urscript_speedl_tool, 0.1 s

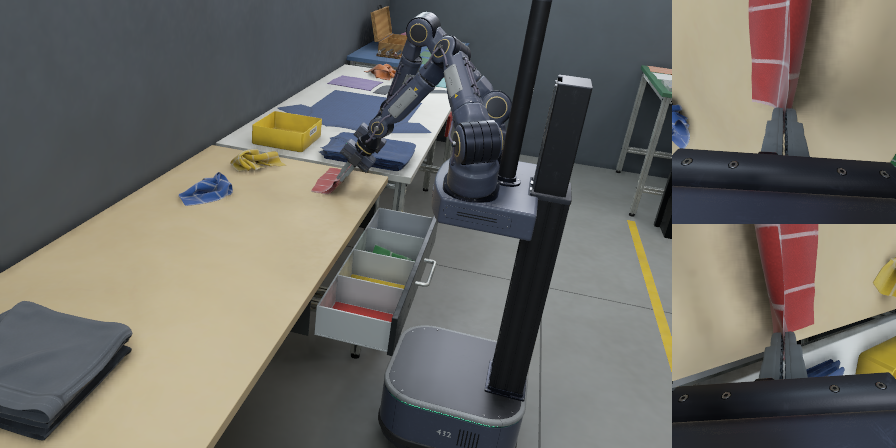R 131 769 2252, -51 86 11, -83 -52 21, 3. L 81 769 2043, -50 86 13, 83 52 -20, 2. Base. Camera 1633, 3 42 91, 100 -8 0

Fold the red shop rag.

speedl(in_tool([0.000, -0.036, 0.002, -0.24, 0.00, 0.00]), a=5) # right
rq_move(243) # right
speedl(in_tool([-0.002, 0.041, 0.003, 0.22, 0.00, 0.01]), a=5) # left
rq_move(255) # left
set_base([0.000, 0.000, 0.00])
